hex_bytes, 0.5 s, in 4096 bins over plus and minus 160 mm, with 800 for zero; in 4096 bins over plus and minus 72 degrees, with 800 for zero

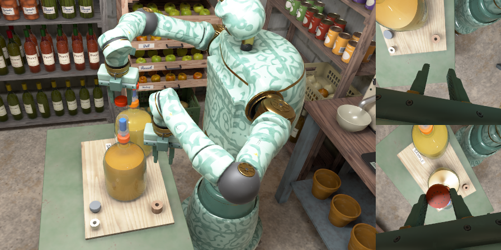R -155 663 861, 1 99 14, 100 0 -9, 43. L -11 760 707, 1 100 0, 100 -1 -7, 34. Base. Camera 1068, 6 66 75, 100 -8 0

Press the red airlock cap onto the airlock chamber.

76B8687D47FE8047E1B6F800800800800800800B00800800800
